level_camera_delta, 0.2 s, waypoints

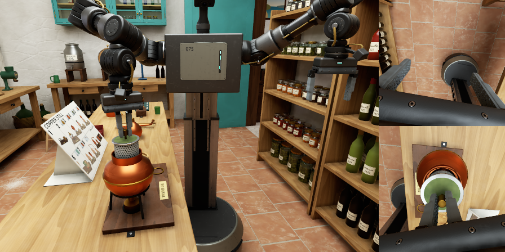R -198 248 663, 0 100 0, -89 0 -46, 15. L 447 155 736, 0 100 0, -100 0 2, 110. Base. Camera 542, 0 33 95, 100 1 0

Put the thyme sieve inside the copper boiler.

R500549500500500500485 L501499500 B500500500
